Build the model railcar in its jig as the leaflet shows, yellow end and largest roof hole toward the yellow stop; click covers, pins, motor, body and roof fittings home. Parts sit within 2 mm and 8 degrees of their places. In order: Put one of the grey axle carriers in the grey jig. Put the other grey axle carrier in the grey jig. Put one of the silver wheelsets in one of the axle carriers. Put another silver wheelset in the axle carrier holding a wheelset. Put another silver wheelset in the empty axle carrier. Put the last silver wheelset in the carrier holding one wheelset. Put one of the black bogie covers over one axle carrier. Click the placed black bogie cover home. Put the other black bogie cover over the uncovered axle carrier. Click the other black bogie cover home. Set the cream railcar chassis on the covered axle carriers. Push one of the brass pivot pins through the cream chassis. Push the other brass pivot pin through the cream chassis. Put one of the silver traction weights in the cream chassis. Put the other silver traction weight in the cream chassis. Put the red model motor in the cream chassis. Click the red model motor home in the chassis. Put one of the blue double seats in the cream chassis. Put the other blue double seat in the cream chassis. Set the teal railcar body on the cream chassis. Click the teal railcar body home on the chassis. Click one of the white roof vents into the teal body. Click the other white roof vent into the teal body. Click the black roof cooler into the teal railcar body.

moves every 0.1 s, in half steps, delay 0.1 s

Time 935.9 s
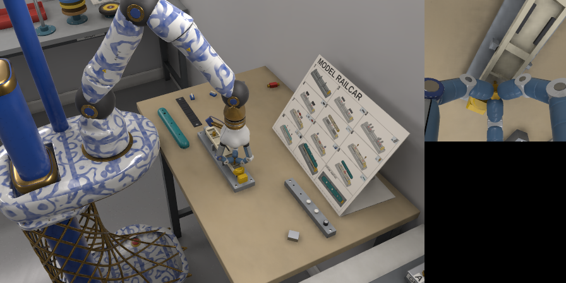C542 R505723471499600501592501540007t500489631i510506631m490506632e452601480

R500510500
R500512500
R500512500
R500510500
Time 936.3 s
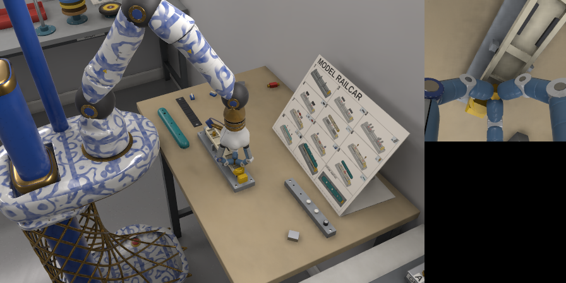C542 R505725471499600501592500540007t500489631i510506631m490506631e453602480

hold
hold
R500508500
R500508500
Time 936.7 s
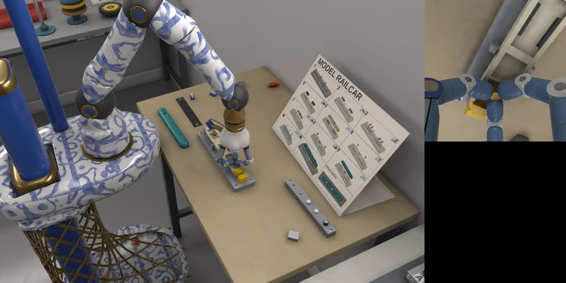C542 R505726471499600501592501540007t500489631i510506631m490506631e453602480

R500508500
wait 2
R500502500
R500500500t500506497i492495494m509495494
R500498500t500502499i497498498m503498498
Rt500499500i501500500m499500500
Rt500499500i501501500m499501500
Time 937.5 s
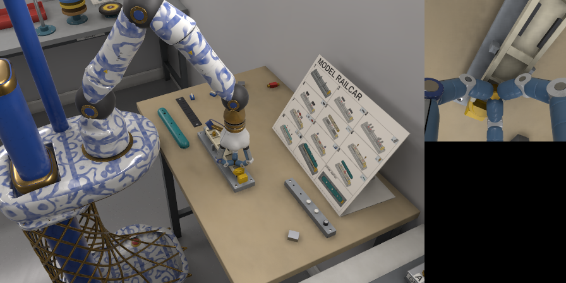C542 R505726471499600501592501540007t500488632i510506631m489506632e453602480

Rt500498500i501501500m499501500
Rt500498499i502501499m498501499
Rt500498499
Ri501501500m499501500
Rt500498501i501501501m499501501
Ri501501501m499501501
Ri502501501
Rt500499501m499501501
hold
R500498500
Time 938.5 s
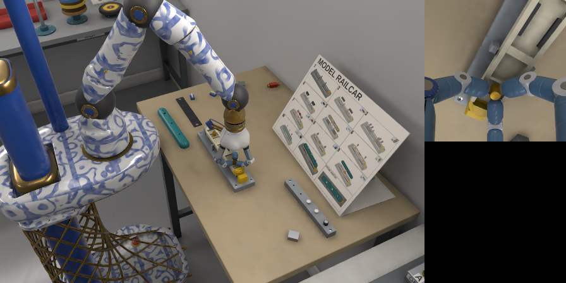C542 R505726471499600501592501540017t500484632i514508632m486508632e453602480

R502486499
R504470495500496500500t500497500i502501501m497501500
R512462480500486500500t500491500i507504501m492504500
R522462461500476500500t500490500i508505500m491505500
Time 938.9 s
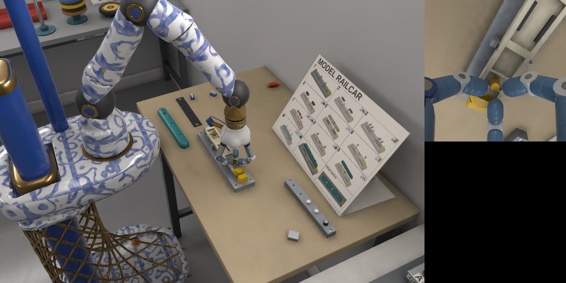C542 R506721471499600501591500542020t500482633i516509632m484509633e451601480

R536470440500464500500i507504500
R544478426500456500500m497502500
R550486420500450500500
R551492418500448500500
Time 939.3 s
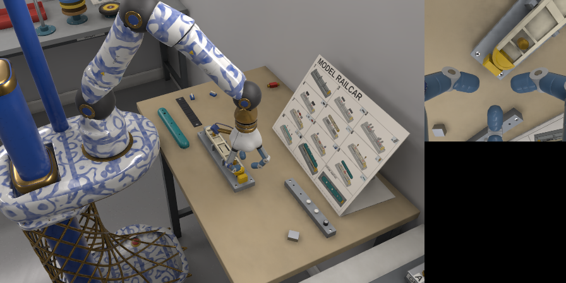C542 R514716457499600501576500565038t500473633i523514633m477513633e452602474

R551498418499448498500
R551502418499450498500
R551506418499450498500
R551512418499450498500
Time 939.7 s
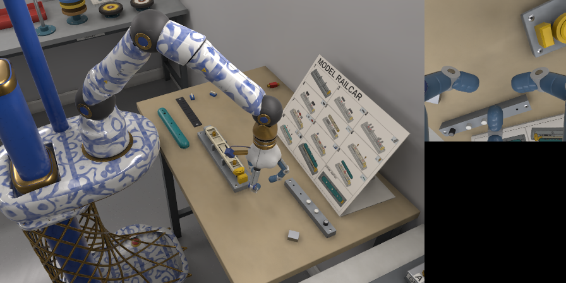C542 R523715442499600502550499586038t500473633i524514633m477513633e458609463

R549516419499448498500
R550522420499448498500
R548532421499450498500
R547542427499454498500
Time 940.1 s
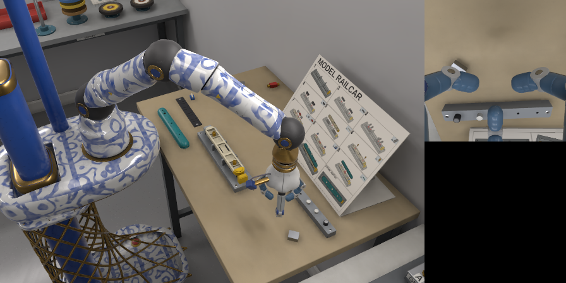C542 R534719423499600502511498599038t500473633i524514633m477513633e466622452

R538550441498464496500
R529552457498472496500
R517544477497484499500
R509532491497494499500
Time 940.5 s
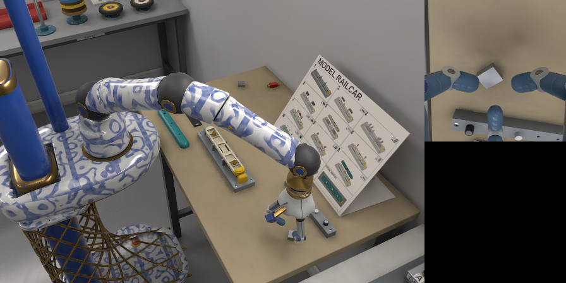C542 R541729411499600502486498599038t500473633i524514633m477513633e472639443

R502518499
R500506500499500498500
hold
hold
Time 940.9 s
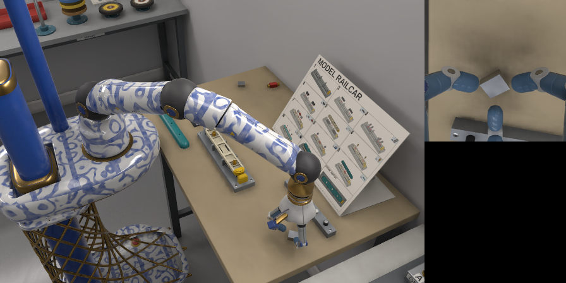C542 R542732410499600501484499599038t500473633i524514633m477513633e473642443

R497508504500496500500
R497516506500492500500
R497520504
R500516500
